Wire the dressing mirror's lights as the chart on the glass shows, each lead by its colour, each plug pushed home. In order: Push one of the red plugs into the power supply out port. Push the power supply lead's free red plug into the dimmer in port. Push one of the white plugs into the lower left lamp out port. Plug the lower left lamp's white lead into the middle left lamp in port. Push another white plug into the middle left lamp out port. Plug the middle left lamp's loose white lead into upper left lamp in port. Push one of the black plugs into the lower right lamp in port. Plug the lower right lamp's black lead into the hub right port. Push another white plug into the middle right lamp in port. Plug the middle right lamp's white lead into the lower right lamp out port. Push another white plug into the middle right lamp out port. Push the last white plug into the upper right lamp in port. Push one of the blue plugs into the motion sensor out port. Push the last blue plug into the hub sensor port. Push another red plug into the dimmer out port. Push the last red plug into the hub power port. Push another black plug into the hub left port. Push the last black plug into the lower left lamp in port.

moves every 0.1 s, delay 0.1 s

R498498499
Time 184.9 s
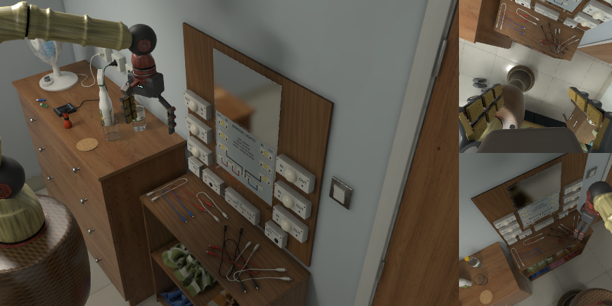C537 R439705555501600499588499453132e343613520

B502499497
B507496490
R500499500 B515493480
B522489470
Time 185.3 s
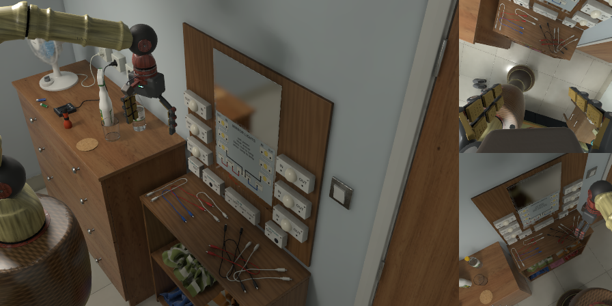C537 R441704554501600500587499451132e345613521

B527486461
B532483454
B536481449
B538479446
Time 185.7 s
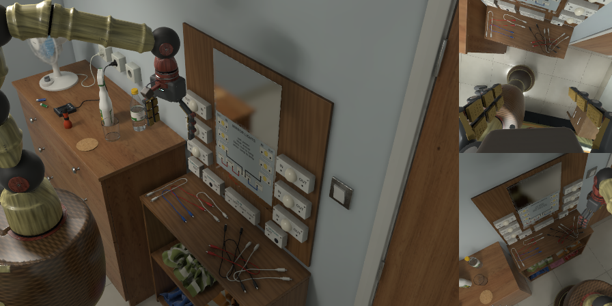C537 R458705549501600499581499441132e357613527

B539479445
B538480446
B536481450
B532483455
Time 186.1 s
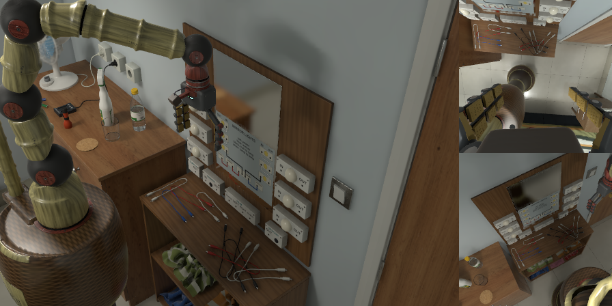C537 R478705537500600499570499429132e374613532

B527486462
B521489471
B514493480
B507497491
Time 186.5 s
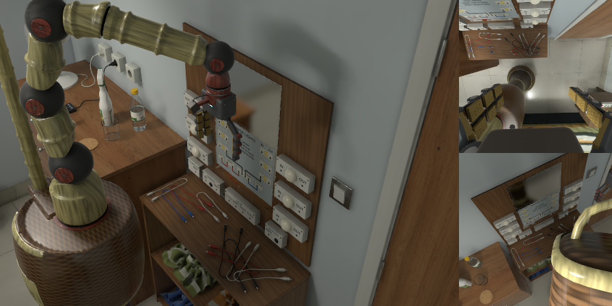C537 R491705528500600500562500422132e387613534

hold
hold
hold
hold
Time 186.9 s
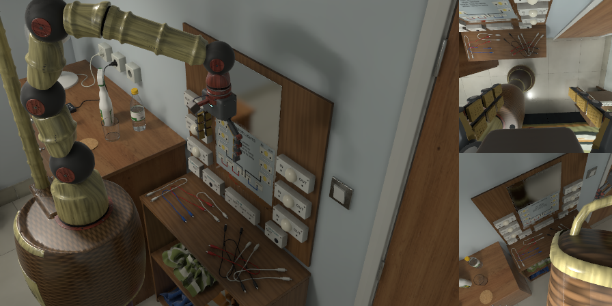C537 R490704527500600499562499421132e389613535

hold
hold
hold
hold
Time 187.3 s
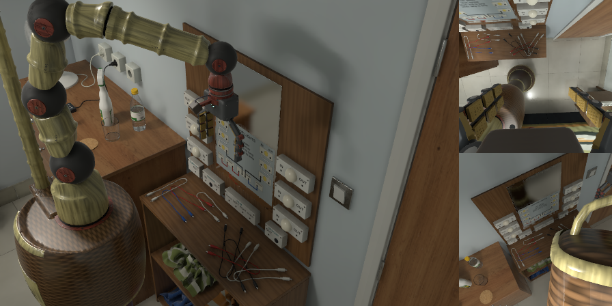C537 R492705528500600499562499421132e390613535

R497498500
R498500500
R499505500e503506500
R499510500e502512500
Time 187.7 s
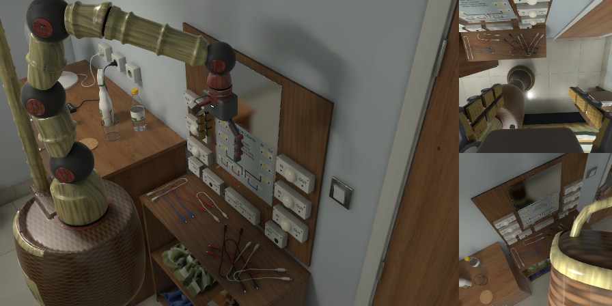C537 R491705528500600499562499421132e390613534

R499515500e501518500
R498518500e501520500
R497522500e502521500
R498524500e503521500
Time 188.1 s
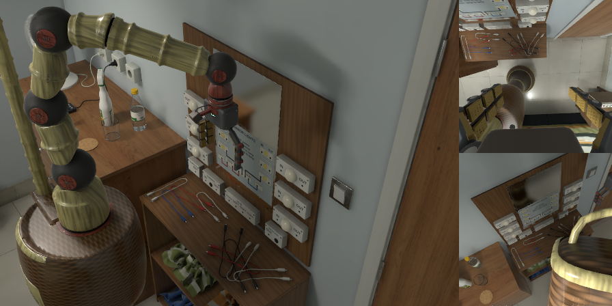C537 R491713528500600499562499421132e390620534

R498522500e503521500
R499519500e502521500
R499518500e501521500
R498519500e502521500
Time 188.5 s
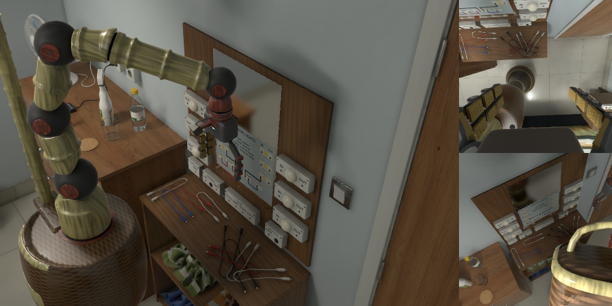C537 R491723528500600499562499421132e390629534

R498518500e501521500
R498519500e502521500
R498520500e502521500
R499519499e502521500
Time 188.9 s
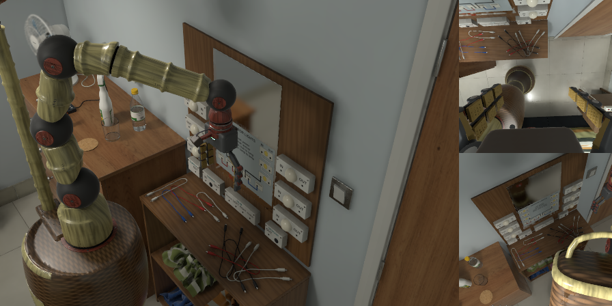C537 R491732528500600499562499421132e390638534

R499519499e502521500
R498519500e502521500
R498519500e502521500
R498519500e502521500
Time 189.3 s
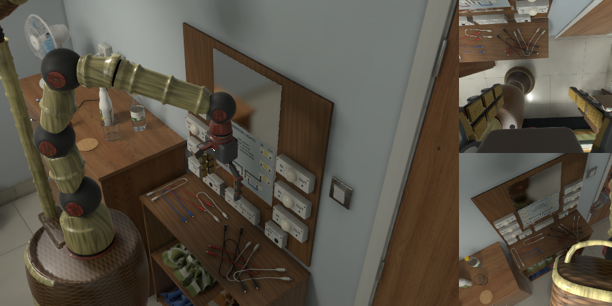C537 R491742528500600499562499421132e390649534

R498519500e502521500
R498519500e502521500
R499519500e502521500
R499519500e502521500
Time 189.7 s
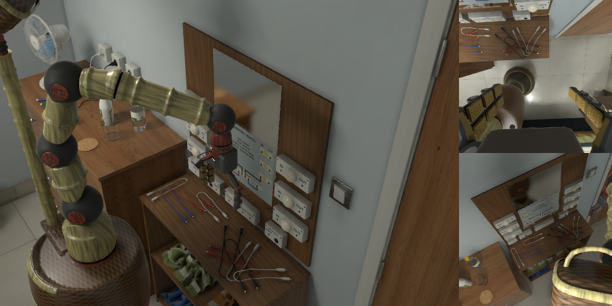C537 R491750528500600499562499421132e390656534

R498519500e502521500
R498518500e501520500
R498517500e501520500
R499515500e501520500
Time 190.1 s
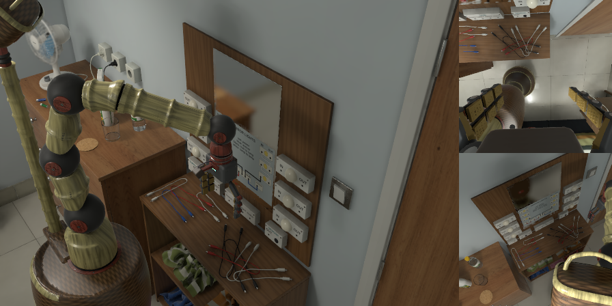C537 R491759528500600499562499421132e390665534

R499511500e501519500
R498506500e501512500
hold
hold
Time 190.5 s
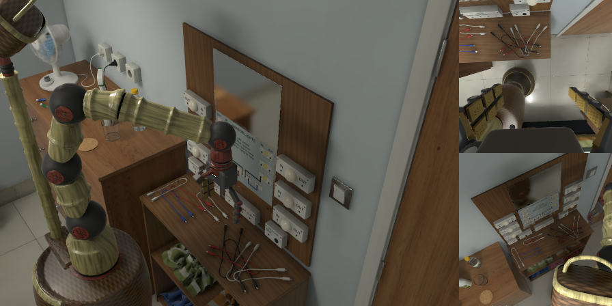C537 R491763528500600499562499421132e390672535

hold
hold
R497507510500500500460
R494515522500501500460
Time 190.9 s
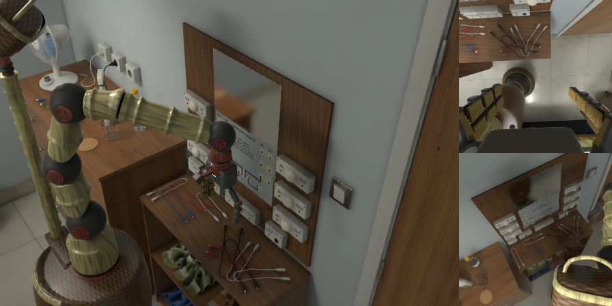C537 R491764529500600499562499421132e390672535

R492523535500503500460
R490527543500505499500
R489531546501508499500
R489531546502511499460
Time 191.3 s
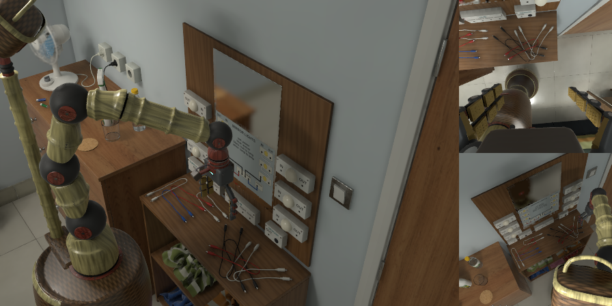C537 R488774544501600498557498418128e390672536

R490531546502514499460
R490531545502515499460
R490531545502516498460
R489531545502517498460
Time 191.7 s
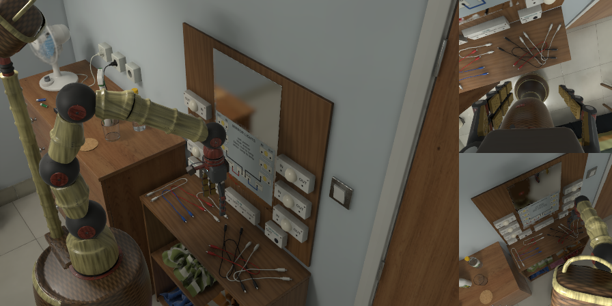C537 R485788564502600499538498408095e393674538

R490530545502517499460
R491530544503517499460
R491530544503518498460
R490530543503518498467
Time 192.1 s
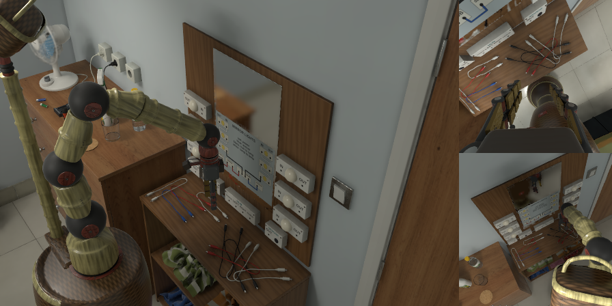C537 R481802584504600499513499401058e399676544

R491530544503518499500
R491530544503518499500
R491531544503518499500
R491531543503518499500
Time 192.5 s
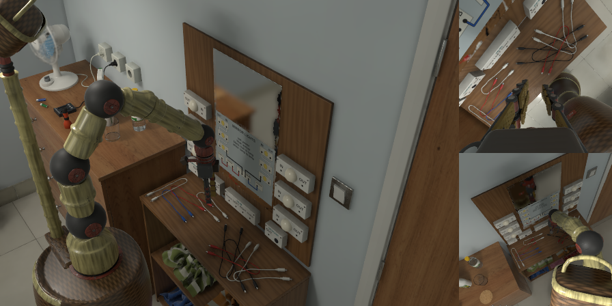C537 R477818605506600500483501401030e409681557

R492531543503518499500
R492531543503517498500
R492532543503517499500
R492532544503516499500
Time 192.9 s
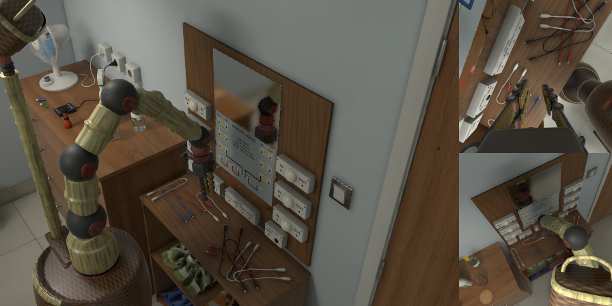C537 R474830622508600501462504408030e415687567

R492533544503515499500
R492534543503514499500
R493534540503512499500
R494534537503509499500
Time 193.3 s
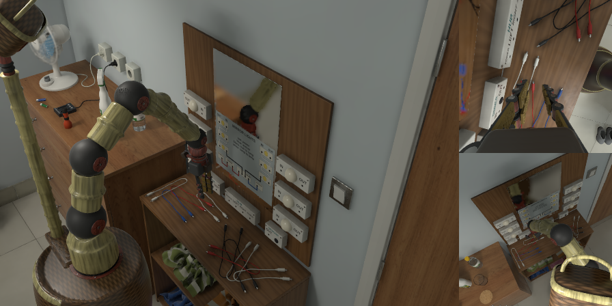C537 R471845641509600501442506418030e420697583

R495531529502506499500
R497527522502504499500
R499521513
R500516506
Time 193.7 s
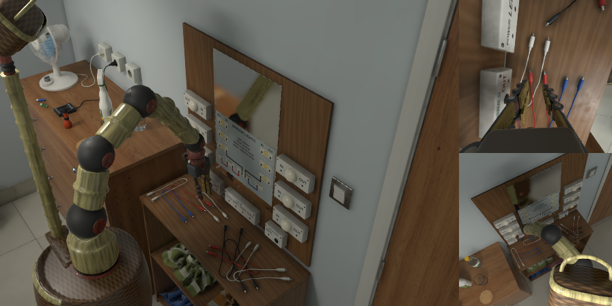C537 R469859654510599502436508424030e424710597

R500508502
hold
hold
hold
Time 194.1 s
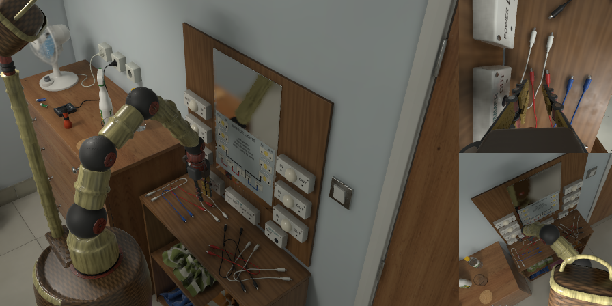C537 R469862655511599502436509424030e425712599

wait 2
R501497498
hold
R500497498
hold
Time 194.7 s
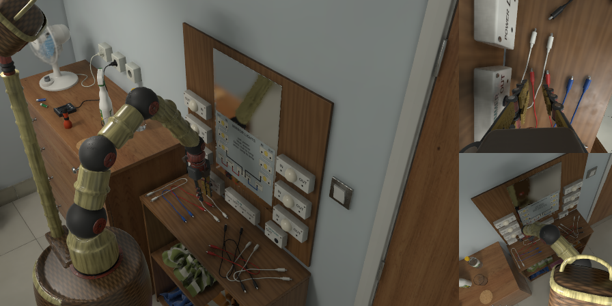C537 R469861655511599503436509424030e425711598

hold
R502504500500499501492
R505510501
R506513501500499500500
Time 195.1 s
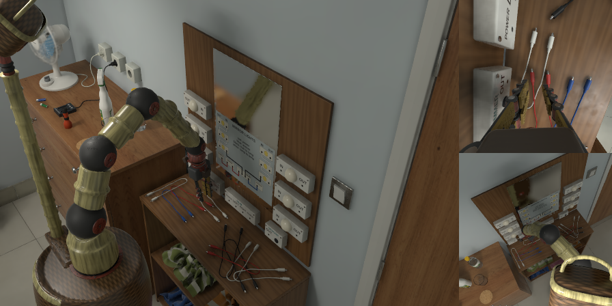C537 R470863655510599503437508423030e425712599

R505513501500498500500
R503513500
R503513500
R502511500
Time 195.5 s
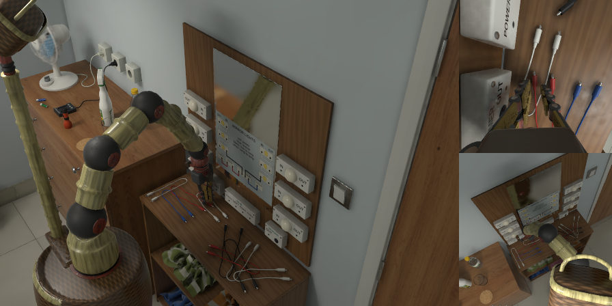C537 R472869656509600502438507422022e428717601

R501507500
R500503498
R500504498501500499478
hold
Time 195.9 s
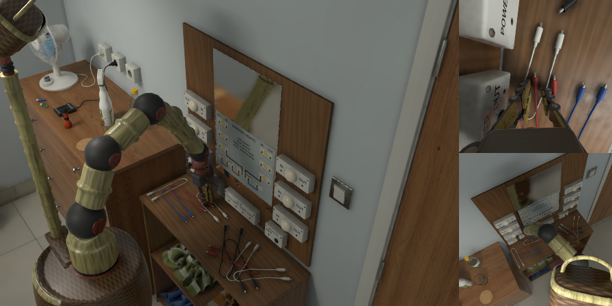C537 R472871656509600502438508422022e429719603

hold
hold
hold
hold
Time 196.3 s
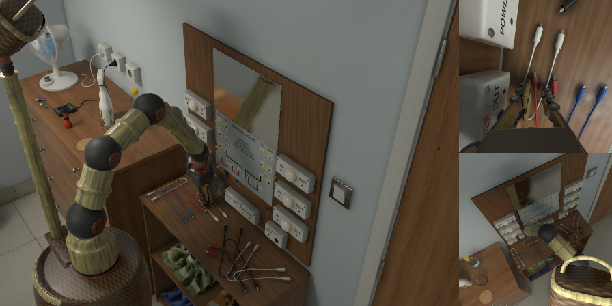C537 R472871656509600502438508422019e430719603

hold
R501502500
hold
hold
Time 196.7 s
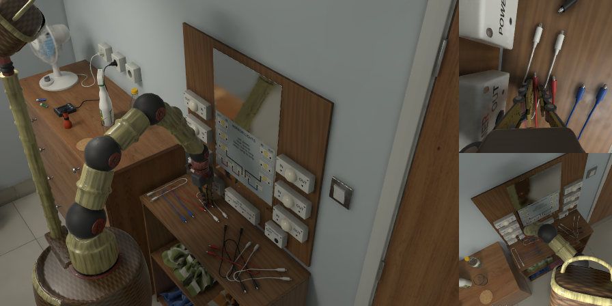C537 R472872656509600502438508422011e430720603

hold
hold
hold
hold
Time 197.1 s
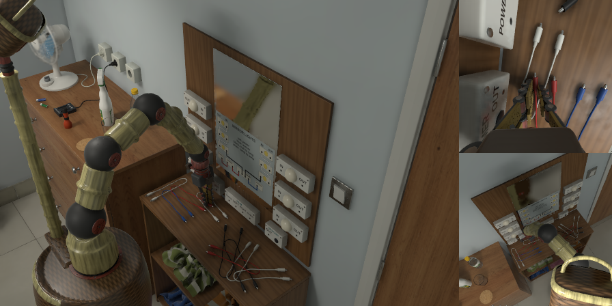C537 R472872656509600502438508422011e430720603

hold
R502492496
R505481490
R509470477
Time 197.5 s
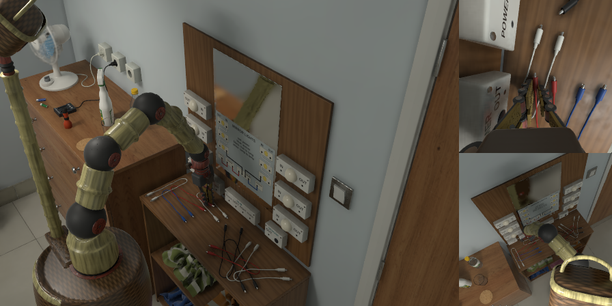C537 R473870655510599503438509422011e429719602

R512462467501499501500
R511460467504494503500
R506463475507487506500
R500473490510482507500
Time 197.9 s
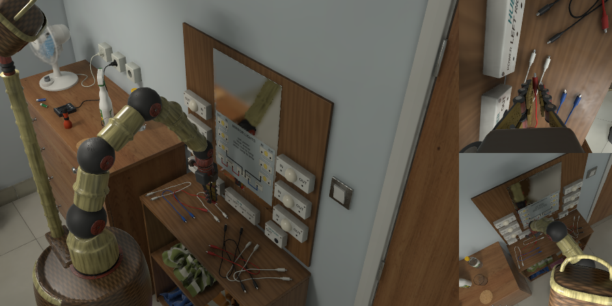C537 R477855643508599508443511419011e428707590

R495483503512479507500
R492487510514477506500
R489487514518476505500
R487487517520475505500
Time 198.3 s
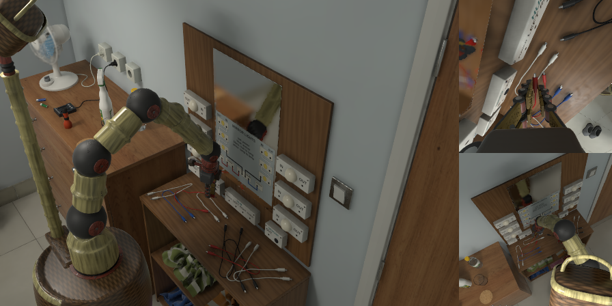C537 R475848645493596526469523408011e429702580

R485489520522474504500
R482490525525474503500
R480493527527475501500
R479495528529476499500
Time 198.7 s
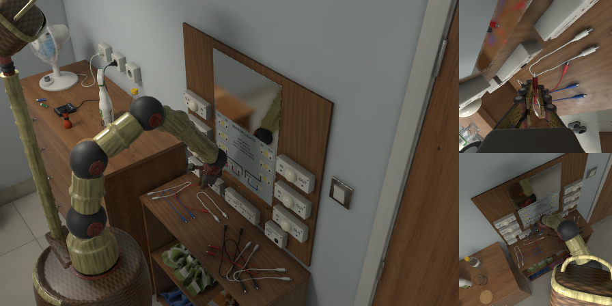C537 R468844654474583549502551414011e432707576

R478499528530478497500
R477503528530480496500
R475510529524485497500
R473518530517490498500
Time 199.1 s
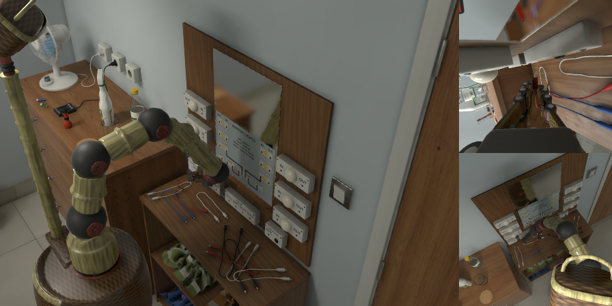C537 R458845666459561568528579446011e436719578

R475521529510495499500
R480521526
R489516520
R498510515
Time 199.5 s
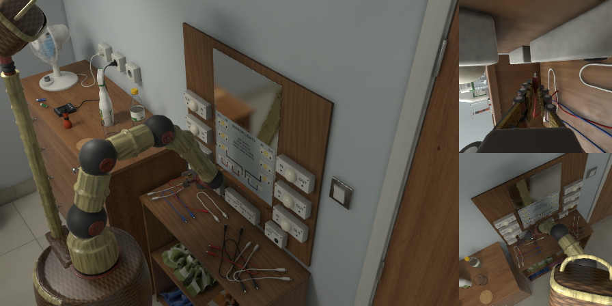C537 R449855679455553572532584457011e437733588

R502504509
hold
hold
hold
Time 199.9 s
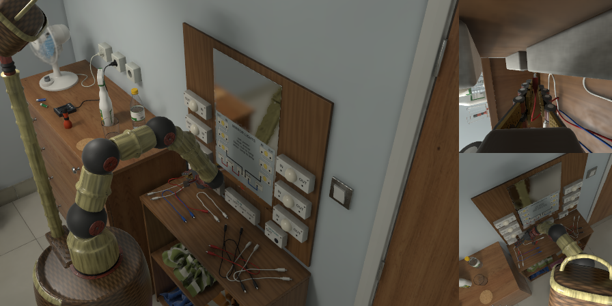C537 R450857682455553572532585458011e438735590

hold
hold
hold
hold
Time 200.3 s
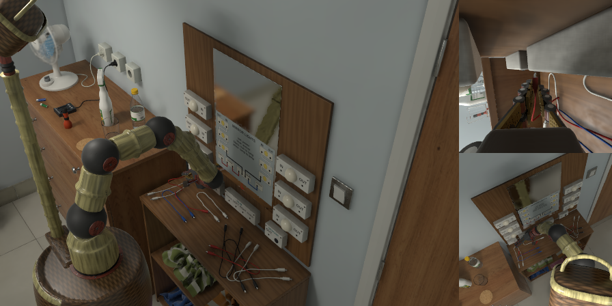C537 R450857682455553572532585458011e438735590

hold
hold
hold
hold
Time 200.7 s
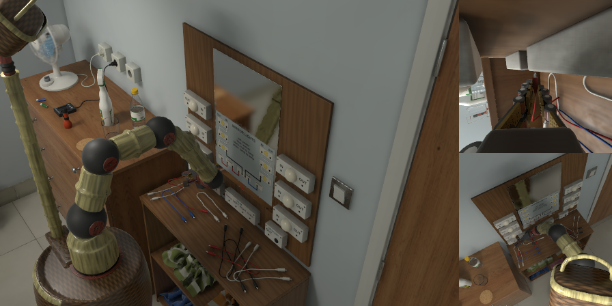C537 R450857682455553572532585458011e438735590

hold
hold
hold
hold
